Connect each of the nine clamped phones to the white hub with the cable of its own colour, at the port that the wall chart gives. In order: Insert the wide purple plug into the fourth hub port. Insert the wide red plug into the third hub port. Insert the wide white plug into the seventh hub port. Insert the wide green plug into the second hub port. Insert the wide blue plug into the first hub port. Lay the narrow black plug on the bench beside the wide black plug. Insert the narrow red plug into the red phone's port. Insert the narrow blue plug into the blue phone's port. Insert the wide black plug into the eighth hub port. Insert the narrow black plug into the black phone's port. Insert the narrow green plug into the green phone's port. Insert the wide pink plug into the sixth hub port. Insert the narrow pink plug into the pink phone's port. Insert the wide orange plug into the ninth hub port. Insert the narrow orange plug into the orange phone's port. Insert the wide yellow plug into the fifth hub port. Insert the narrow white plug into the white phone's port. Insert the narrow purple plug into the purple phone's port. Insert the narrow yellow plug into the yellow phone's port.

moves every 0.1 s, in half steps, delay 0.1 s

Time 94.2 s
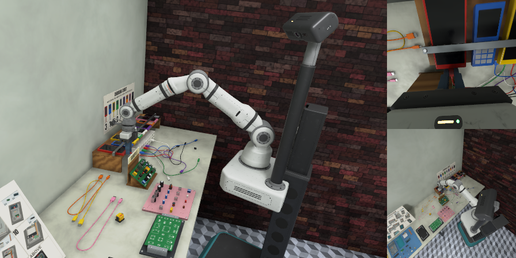C523 R434670549504600499517500599011e511565544

hold
R492500501
R502500499
R506500498
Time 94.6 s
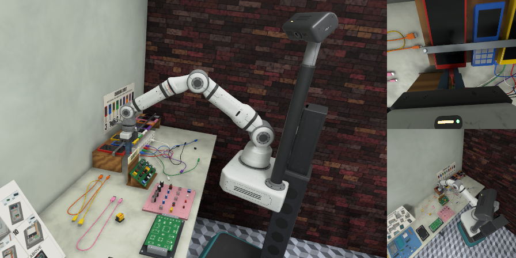C523 R434670549502600500517500599011e512563544

hold
hold
R502498499500500500500
hold
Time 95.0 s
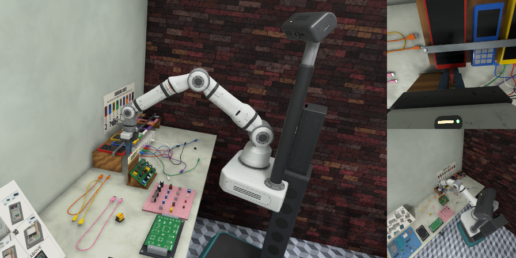C523 R434670549501600500517500599011e513562544

hold
hold
R500498500
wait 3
R502498499500500500517
hold
hold
